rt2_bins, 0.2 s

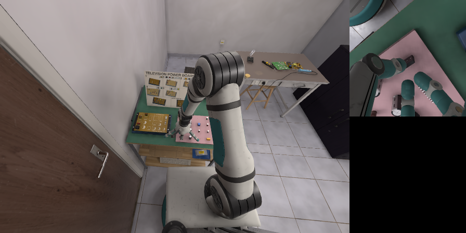R 450 131 60, 0 5 -100, 99 -10 0, 18, tips 0 -17 147, 113 -36 129, 10 13 146, -10 14 146, -113 -37 129. Base. Camera 15 187 897, 58 -1 -82, -2 -100 0

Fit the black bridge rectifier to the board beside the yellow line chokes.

0 129 128 115 128 128 128 226 128 128 128 128 128 128 128 128 128 128 128 128 128 128 128 128 128 128
